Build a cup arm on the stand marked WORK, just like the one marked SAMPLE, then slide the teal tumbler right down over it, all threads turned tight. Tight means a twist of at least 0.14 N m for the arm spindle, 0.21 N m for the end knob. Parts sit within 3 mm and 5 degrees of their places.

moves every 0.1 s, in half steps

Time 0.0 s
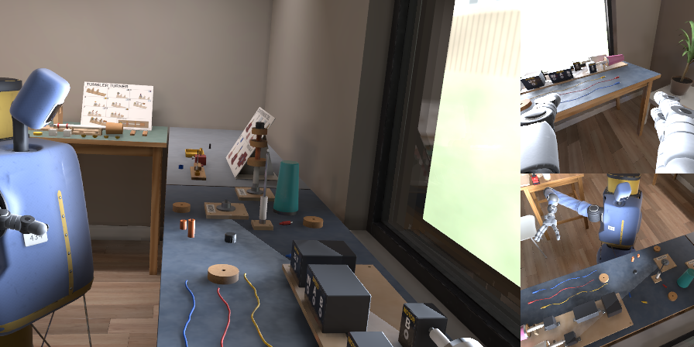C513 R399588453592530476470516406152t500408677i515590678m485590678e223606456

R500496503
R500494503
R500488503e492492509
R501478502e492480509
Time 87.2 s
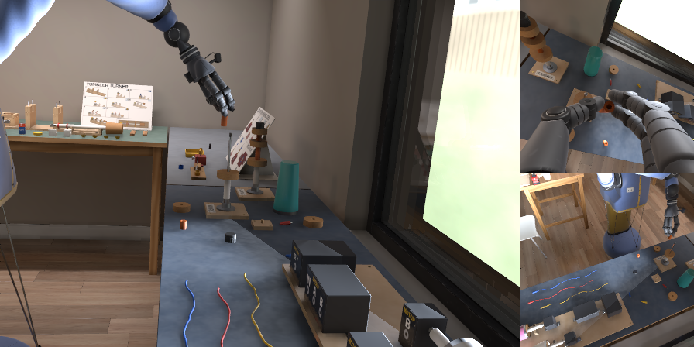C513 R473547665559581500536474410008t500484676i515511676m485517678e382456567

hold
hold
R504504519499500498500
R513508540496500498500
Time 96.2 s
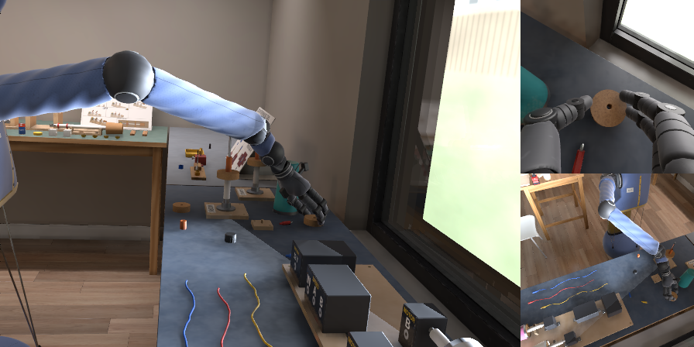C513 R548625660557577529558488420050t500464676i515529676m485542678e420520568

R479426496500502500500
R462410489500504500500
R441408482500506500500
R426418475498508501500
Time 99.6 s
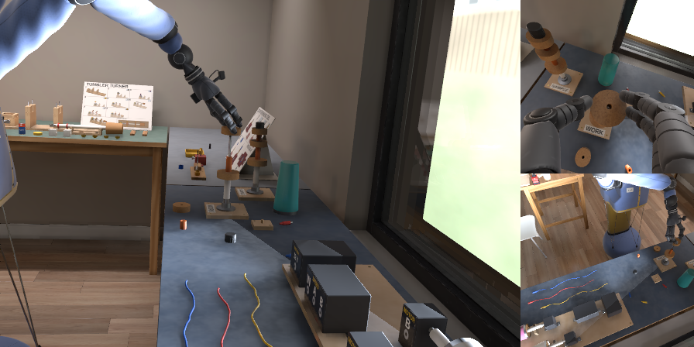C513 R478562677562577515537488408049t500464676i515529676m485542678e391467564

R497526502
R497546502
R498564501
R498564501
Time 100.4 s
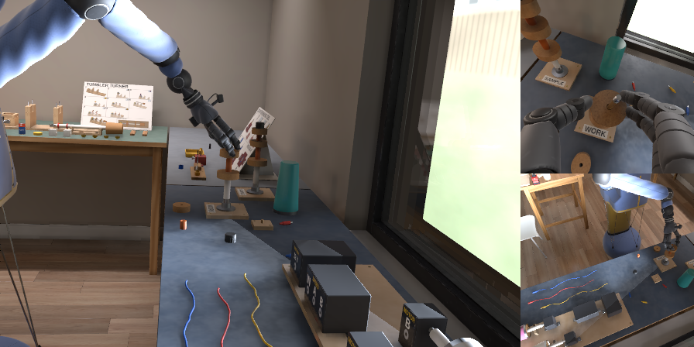C513 R478580677562577515537488408049t500464676i515529676m485542678e398475566

hold
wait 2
Rt500504499m500493499
Rt500501500m500500501
Rt500499500i500502500m500502500
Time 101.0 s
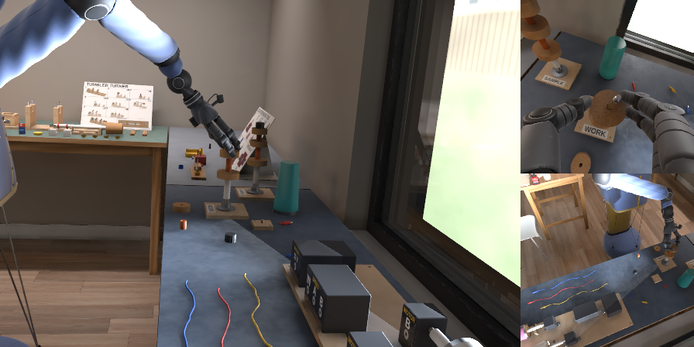C513 R478580677562577515537488408051t500463676i515529676m485543678e398475566

Rt500497500i500503500m500502500
Rt500496500i500505500m500503499
R497498502t500491500i500513501m500507500
Rt500488500i500517501m500510500
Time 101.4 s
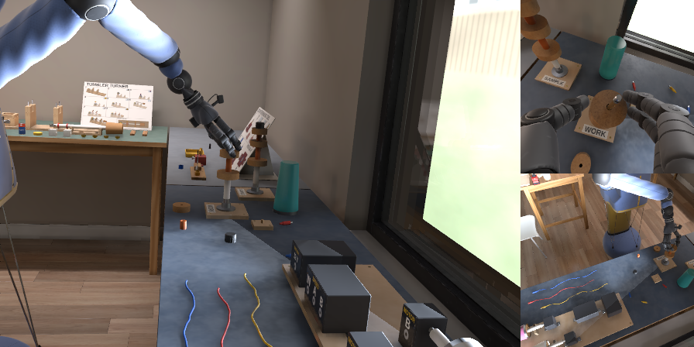C513 R478580677562577515537488408064t500456676i515538677m485548678e398475566

Ri500515501m500506500
Ri500509501m500501500
Rm500498500
R497496502
R496492501i500501500
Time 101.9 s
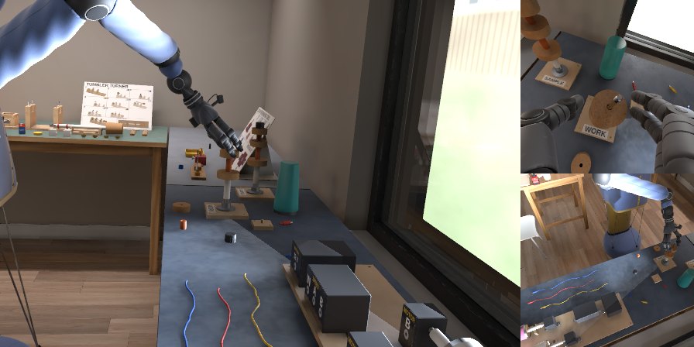C513 R478580677562577515537488408079t500449676i515550678m485551678e398475566

R489486498
R480476497
R470464497
R461452494
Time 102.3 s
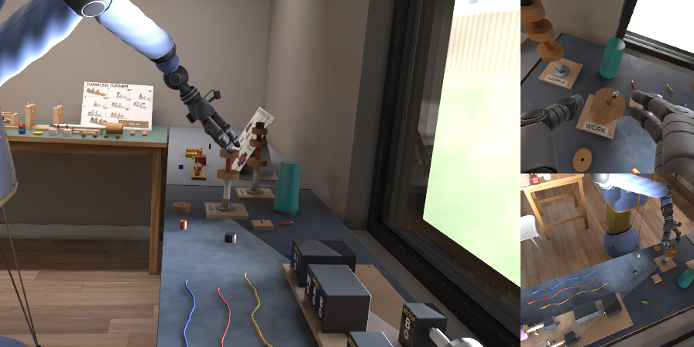C513 R474576676562577515538488408079t500449676i515550678m485551678e396473564

R458450491
R467458492
R479474498
R491490502
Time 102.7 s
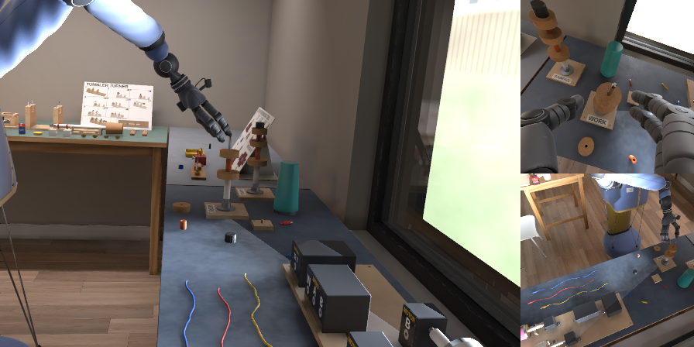C513 R468568674562577515538488408079t500449676i515550678m485551678e391469561

hold
hold
R497496500
hold
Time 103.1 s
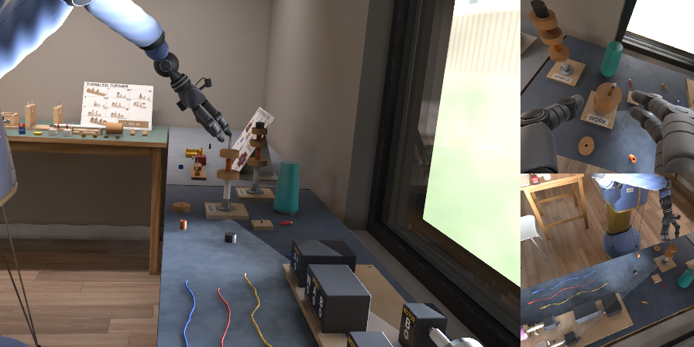C513 R468568674562577515537488408079t500449676i515550678m485551678e391468561

hold
R498496501
hold
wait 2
R490510490497502500500t500509501i500492500m500492500
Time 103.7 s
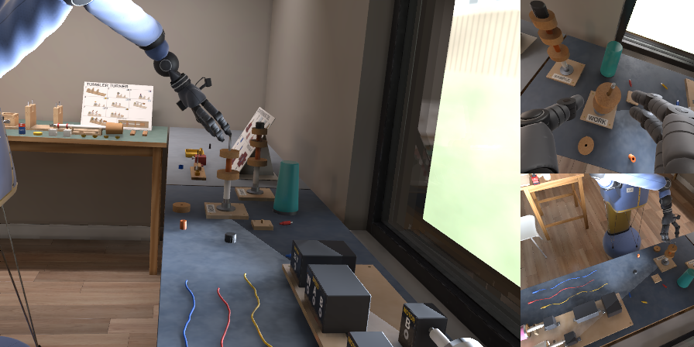C513 R468567674562577515537488408079t500449676i515550678m485551678e391468561

R484524475497504500500t500512501i500488500m500488500e501504492
R477542460496506501500t500512500i500488500m500488500e502508486
R472552449494508502500t500501500i500499500m500499500
R467562442492510503500t500505499i500496499m500496499
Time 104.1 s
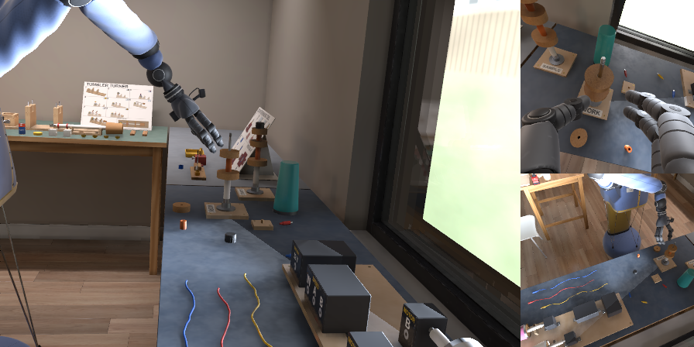C513 R464576666562578510534485407057t500460677i515539678m485540678e391469559

R466566438492510503500t500501500i500499500m500499500
R465568436492510503500t500506499i500495499m500495499
R465566436492510503500t500508498i500493499m500493499e509518488
R465566436492510503500t500501500i500499500m500499500e508516491
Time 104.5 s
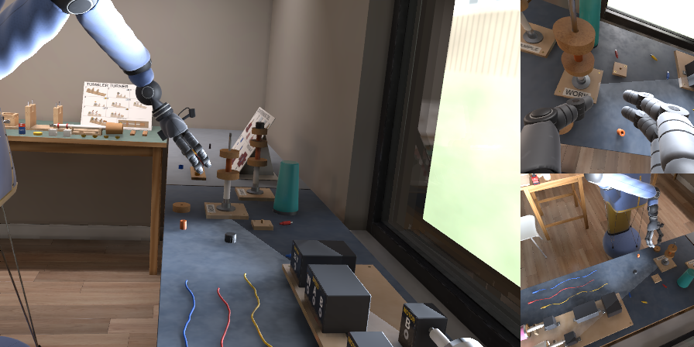C513 R457590652561579502528482406049t500465676i515536677m485536677e392473555

R464566439492510503500t500504500i500497500m500497500
R466566438492510503500t500497501i500501501m500500501
R466566435491512502500
R468560441492510503500
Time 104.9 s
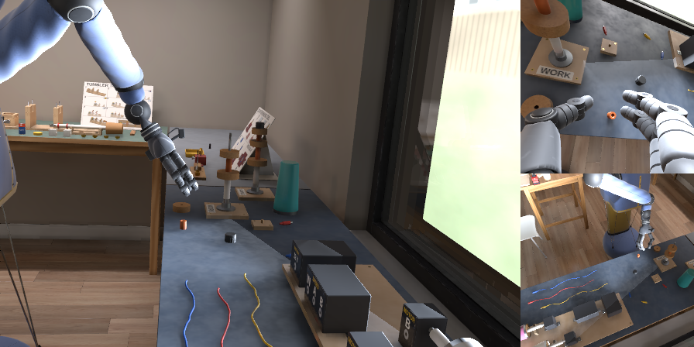C513 R450604639560580494521477405047t500465676i515535678m485535678e395477553

R470552450492508503500e513522498
R478538464494506502500e510516500
R485526476496506501500
R492512489
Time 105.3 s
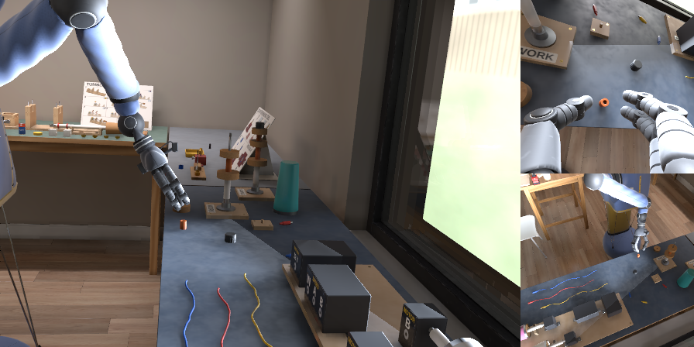C513 R445614630558581488517474405049t500464676i515535678m485535678e397480553

hold
hold
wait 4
R500498503
hold
